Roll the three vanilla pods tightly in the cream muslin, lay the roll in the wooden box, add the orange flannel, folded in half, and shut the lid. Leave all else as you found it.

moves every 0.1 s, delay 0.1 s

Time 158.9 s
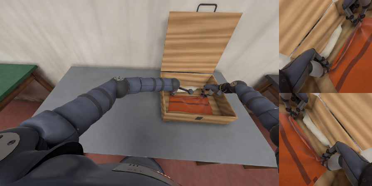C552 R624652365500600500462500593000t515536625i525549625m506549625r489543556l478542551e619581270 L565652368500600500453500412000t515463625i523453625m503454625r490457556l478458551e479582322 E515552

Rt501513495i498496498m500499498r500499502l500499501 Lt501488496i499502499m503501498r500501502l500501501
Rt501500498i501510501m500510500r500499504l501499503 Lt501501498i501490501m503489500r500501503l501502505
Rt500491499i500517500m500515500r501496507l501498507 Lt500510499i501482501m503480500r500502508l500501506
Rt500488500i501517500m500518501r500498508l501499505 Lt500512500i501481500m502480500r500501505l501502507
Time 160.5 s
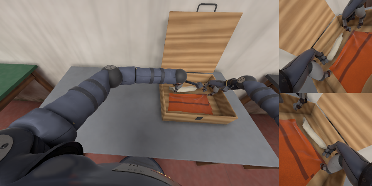C552 R624639362500600500463500593026t515526625i524567625m506568625r490540566l479539559e625576265 L564628360500600501453501412026t515474624i523432625m506433625r490460566l479461559e472572328 E515552

R499466483e516480479 L473454490504495498500e471478511
R498466483 L460461499509490495500e462482510
R496467480 L452469506511488494500e457488507
R494469478 L449475510511488494500e454491504
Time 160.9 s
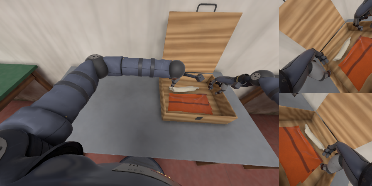C552 R623625354500600500463500593026t515526625i524567625m506568625r490540566l479539559e632567255 L551609357505599511463512408026t515474624i523432625m507433625r490460566l479461559e460563332 E515552

R493473474 L448477512511489495500e455493501
R491476471 L448477513511489495500e455494498
R489480469 L449477513511488495500e456493496
R488484467 L448477512511488495500e458493493
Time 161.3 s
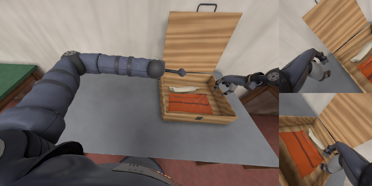C552 R620614344500600500463500593026t515526625i524567625m506568625r490540566l479539559e638561243 L531599362510596527478528407026t515474624i523432625m507433625r490460566l479461559e439560333 E515552

R487487466499501501500 L448477512511489495500e458495490
R486488467 L449478513511489494500e459497487
R486489466 L449478513511488494500e461498485
R486489466500500500500e501493469 L449478512511488495500e462497484
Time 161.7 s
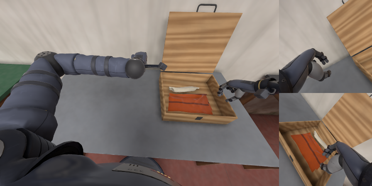C552 R614608327500600500464500593026t515526625i524567625m506568625r490540566l479539559e640558229 L505588369512587547500547412026t515474624i523432625m507433625r490460566l479461559e420559328 E515552

R486489466 L450478512512488495500e465496483
R487488466 L450478512512489495500e466496480
R487488466499501500500 L450478512511489495500e466495478
R486489466 L450478512511489494500
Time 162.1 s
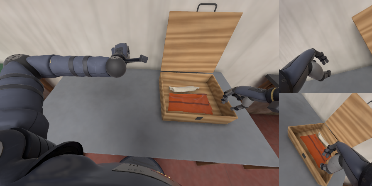C552 R608602312500600500464500593026t515526625i524567625m506568625r490540566l479539559e640554215 L482577375509577564519561423026t515474624i523432625m507433625r490460566l479461559e404556320 E515552

R487489469 L451478513511488494500
R489490473500500501500 L453479512511489495500
R492493480 L463483509509492496500
R495496487 L475489506506494497500
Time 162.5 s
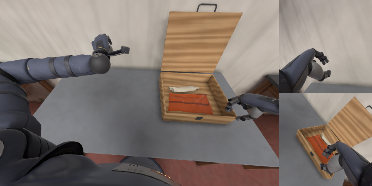C552 R603597298500600501465500594026t515526625i524567625m506568625r490540566l479539559e638551202 L461567380504564576536570439026t515474624i523432625m507433625r490460566l479461559e391555310 E515552

R498499494 L488495504
R500500499 L497498502
hold
L500500500
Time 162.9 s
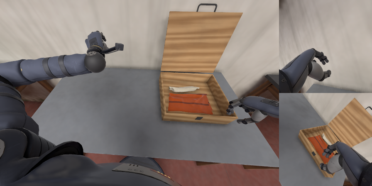C552 R602597296500600500465500594026t515526625i524567625m506568625r490540566l479539559e637550198 L456564382502562579540572443026t515474624i523432625m507433625r490460566l479461559e387555306 E515552

B500500499
B500500493
B500500482
B500500469
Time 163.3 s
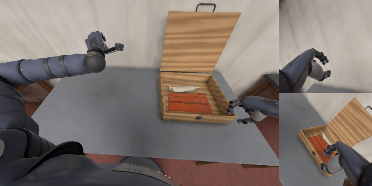C552 R602596296500600500465500594026t515526625i524567625m506568625r490540566l479539559e638550200 L456565382502562579540572443026t515474624i523432625m507433625r490460566l479461559e387555305 E515552

L503500500 B500500457
R501500499500501500500 B499500447
R501500499 B499500439
L500499499 B499500433
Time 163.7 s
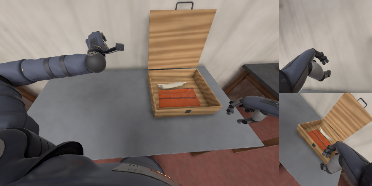C552 R602597296500600500466500594026t515526625i524567625m506568625r490540566l479539559e638550202 L457565382502562579540572443026t515474624i523432625m507433625r490460566l479461559e386556303 E515552

R500500499 B500500428
L501499500 B500500426
Le501497501 B499500426
L500500500 B499500428
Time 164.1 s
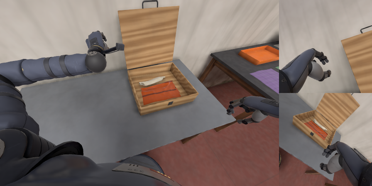C552 R602597296500600500466500594026t515526625i524567625m506568625r490540566l479539559e638550202 L457565382502562579540572443026t515474624i523432625m507433625r490460566l479461559e386556303 E515552

B499500433
B500500439
B500500447
B500500457
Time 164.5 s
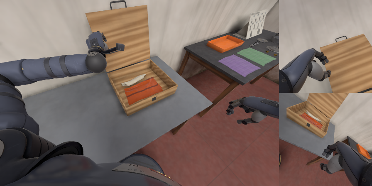C552 R602597296500600500466500594026t515526625i524567625m506568625r490540566l479539559e637550199 L457565382502562579540572443026t515474624i523432625m507433625r490460566l479461559e388555307 E515552

L499500500 B499500469
L498500499 B499500482
R499499500 B500500493
R498499501 L497500500
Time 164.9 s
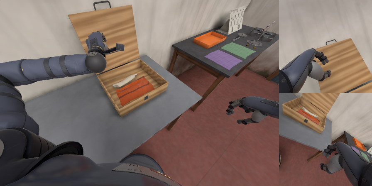C552 R602597296500600500466500594026t515526625i524567625m506568625r490540566l479539559e637550198 L457565382502562579540572443026t515474624i523432625m507433625r490460566l479461559e388555306 E515552

R499500502
hold
hold
L500498501
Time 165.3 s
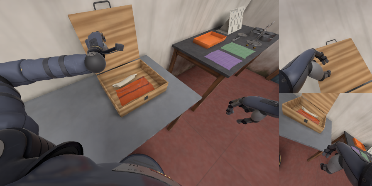C552 R602597296500600500466500594026t515526625i524567625m506568625r490540566l479539559e637550198 L456565382502562579540572443026t515474624i523432625m507433625r490460566l479461559e388555306 E515552

L497493511
L494486523
L492478534
L490472542
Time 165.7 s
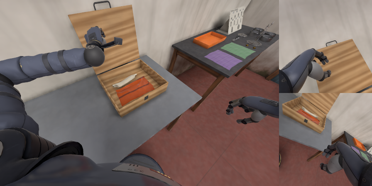C552 R602597296500600500466500594026t515526625i524567625m506568625r490540566l479539559e637550199 L454561389502562579540572443026t515474624i523432625m507433625r490460566l479461559e388554306 E515552

L489470545
L489470545e511489510
L489470545e513487512
L489470546501500500500e516490514
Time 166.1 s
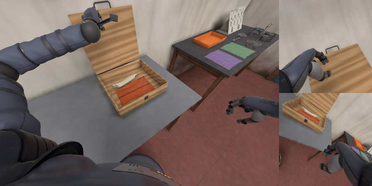C552 R602597296500600500466500594026t515526625i524567625m506568625r490540566l479539559e637550199 L449548409502562578540571442026t515474624i523432625m507433625r490460566l479461559e392551310 E515552

L489470546e520489516
L489470546e522487516
L490470545
L490471542
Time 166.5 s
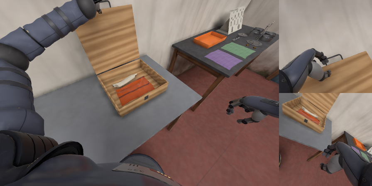C552 R602596296500600500466500594026t515526625i524567625m506568625r490540566l479539559e637550199 L444534429502562578540571443026t515474624i523432625m507433625r490460566l479461559e400545317 E515552

L492478533
L494484522
L497492511
L499497503
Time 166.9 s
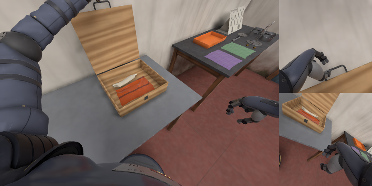C552 R602597296500600500466500594026t515526625i524567625m506568625r490540566l479539559e637550199 L441526442502562579540572443026t515474624i523432625m507433625r490460566l479461559e411540323 E515552

L500499500501500500500
hold
L500502501
L502508506
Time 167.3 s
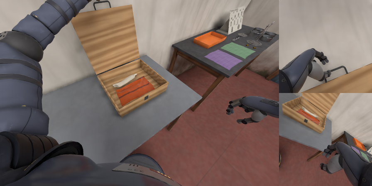C552 R602597296500600500466500594026t515526625i524567625m506568625r490540566l479539559e637550199 L441525443502561579540572443026t515474624i523432625m507433625r490460566l479461559e412540324 E515552

L504513512
L504514514
L503512514
L501511513
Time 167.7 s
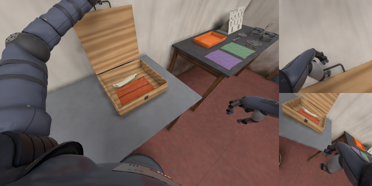C552 R602597296500600500466500594026t515526625i524567625m506568625r490540566l479539559e637550199 L442531448502561579540572443026t515474624i523432625m507433625r490460566l479461559e415542326 E515552

L500511513
L500510512
L500508511
L500505507
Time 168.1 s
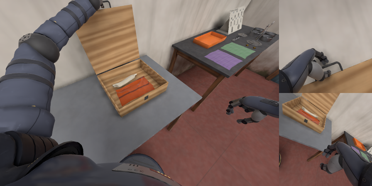C552 R602597296500600500466500594026t515526625i524567625m506568625r490540566l479539559e637550199 L443535454502561579540572443026t515474624i523432625m507433625r490460566l479461559e421543328 E515552

hold
hold
hold
Lt500496500i500504500m500504500
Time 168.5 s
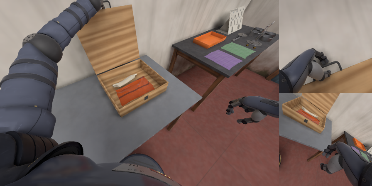C552 R602597296500600500466500594026t515526625i524567625m506568625r490540566l479539559e637550199 L443536455502561579540572443026t515474624i523432625m507433625r490460566l479461559e423544329 E515552

Li500505500
Lt500496500i500505500m500505500
Lt500496500i500505500m500505500
Lt500496500i500505500m500505500
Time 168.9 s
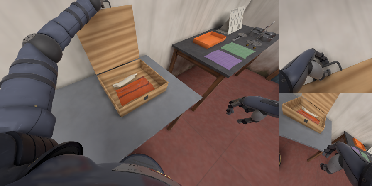C552 R602597296500600500466500594026t515526625i524567625m506568625r490540566l479539559e637550199 L443536455502561579540572443018t515470624i523437625m506437625r490460566l479461559e423544329 E515552

Li500505500m500505500
Lt500496500i500505500m500505500
Lt500496500i500505500m500505500
Lt500496500i500506500m500505500
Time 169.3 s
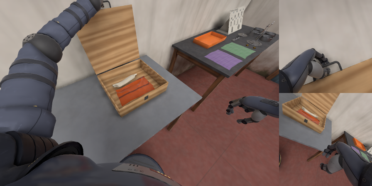C552 R602597296500600500466500594026t515526625i524567625m506568625r490540566l479539559e637550199 L443536455502561579540572443009t515466624i523442626m507442625r490460566l479461559e423544329 E515552

Lt500496500i500506500m500505500
Lt499496500m500504500
Lt499496500i500502499
Lt500496500
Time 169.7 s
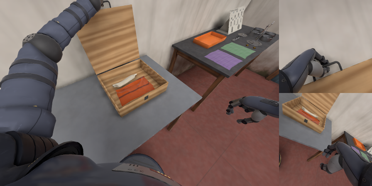C552 R602597296500600500466500594026t515526625i524567625m506568625r490540566l479539559e637550199 L442536455502561579540572443000t515461624i524447627m507449625r490460566l479461559e423544329 E515552

Lt501495498i499507498m500503499
Lt502485494i497511496m499507496r500500498l500499498
Lt503476488i495516493m498512493r500500497l501500497
Lt503474488i495517493m498512493l501499497
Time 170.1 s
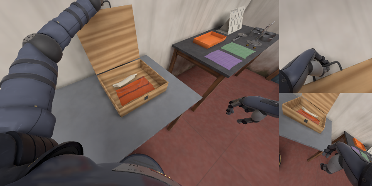C552 R602597296500600500466500594026t515526625i524567625m506568625r490540566l479539559e637550199 L443536455502561579540572443000t515459624i524449626m506451624r490460565l479461558e423544329 E515552

L501500497t503474487r500500497l501499497
L507498488i501516493r500500497e488497495
L515496477t504472487i501516493l500500498
L523494465r500500497l500500498
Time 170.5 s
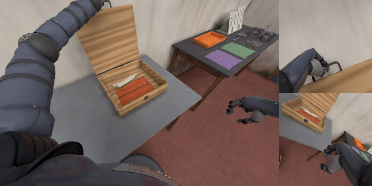C552 R602597296500600500466500594026t515526625i524567625m506568625r490540566l479539559e637550199 L445535451502561579540572443000t515459624i519450625m508453624r490460561l479460555e421543328 E515552

L529493458500500501500t503474488l500500498
L532496455r500499497l500499498
L532499455500500500500l500499498e489499495
L532502455500500500500r500499498e491498495
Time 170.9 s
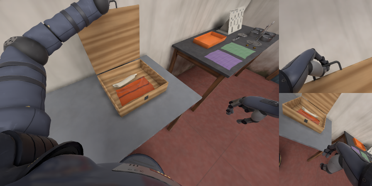C552 R602597296500600500466500594026t515526625i524567625m506568625r490540566l479539559e637550199 L458533433501560580540573444000t516458624i524451625m507453623r490459558l478460552e413544325 E515552

L532505456t503474488r500499498l500499499e495499497
L532508456500500501500
L532511456r500499499
L532514457r500499499
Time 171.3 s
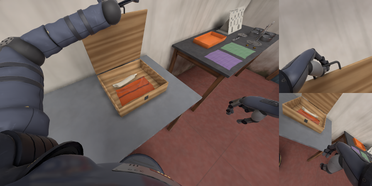C552 R602597296500600500466500594026t515526625i524567625m506568625r490540566l479539559e637550199 L472536413501560580539574445000t516458624i524451625m507453623r490458556l478458551e411544324 E515552

L531517458e509502505
L530520459500500500500t504473487e512502506
L530522460t502474488
L529525460500500501500i495516492
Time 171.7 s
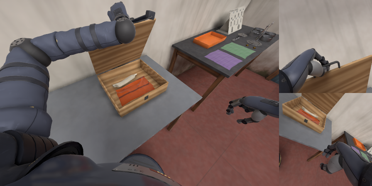C552 R602596296500600500466500594026t515526625i524567625m506568625r490540566l479539559e637550199 L485544394501559581539574445000t516459624i524451625m507454623r490457556l478458551e415546326 E515552

L528527462t503474487
L527530463e527512510
L528531465501501500500e530527508
L528521474501503500500e528558503
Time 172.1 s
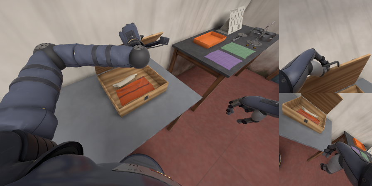C552 R602597296500600500466500594026t515526625i524567625m506568625r490540566l479539559e637550198 L497558377500559581538575446000t516459624i523452625m507454623r490457556l478458551e424552330 E515552

L516510486500502500500e525584491
L502505494500498500500t503473487i496513494e519572485
L500506494e512538489
L501507493t502474488e506517494
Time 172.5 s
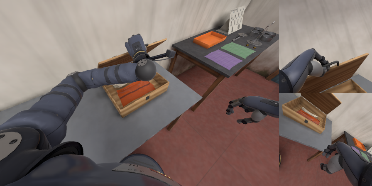C552 R602597296500600500466500594026t515526625i524567625m506568625r490540566l479539559e637550198 L501564372501559581538575445000t516458623i523452625m507454623r490457556l478458551e434580327 E515552

L501507493i496515493e505513495
L502507493e506512496
L503507493e506511496
L504508493e506511495
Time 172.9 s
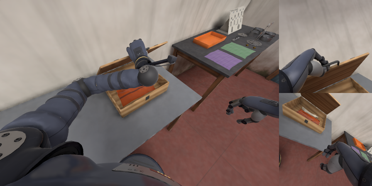C552 R602597296500600500466500594026t515526625i524567625m506568625r490540566l479539559e637550198 L503567369500559581538575446000t516458624i522451625m507454623r490457556l478458551e437587325 E515552

L506513489e508517492
L512528481501500500500e514533482
L516540475e518547470
L516545475e516550462
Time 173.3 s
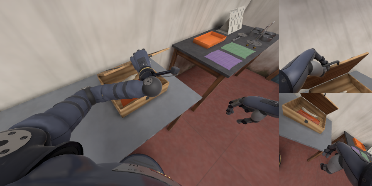C552 R602597296500600500466500594026t515526625i524567625m506568625r490540566l479539559e637550198 L508577363500558581538575446000t516459624i522451625m507454623r490457555l478458551e442597320 E515552

L514546478e512547457
L512545481501500501500e509542454
L510544483e504530462
L508543486e499517475
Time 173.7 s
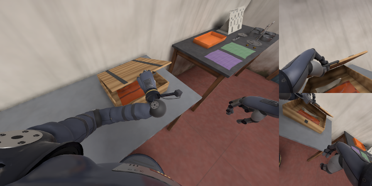C552 R602597296500600500466500594026t515526625i524567625m506568625r490540566l479539559e637550199 L513595355500557582538576447000t516459624i522451625m507454623r490457555l478458551e448617302 E515552

L507539488e498511483
L505535490e498508487
L504531493e498506489
L503526494e499505491
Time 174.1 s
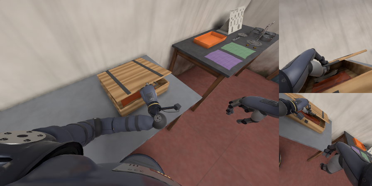C552 R602597296500600500466500594026t515526625i524567625m506568625r490540566l479539559e637550198 L517615349499557582537576447000t516459624i522451625m507454623r490457555l478458551e447623292 E515552

L502522495500500500500e499504493
L501520496
L501518497
L501514498t502474488
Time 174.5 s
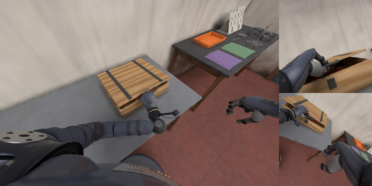C552 R602597296500600500466500594026t515526625i524567625m506568625r490540566l479539559e637550198 L518626347499557582537577448000t516459624i522451625m507454623r490457555l478458551e447625289 E515552

L501510498
L500509498
L500508498
L500506498
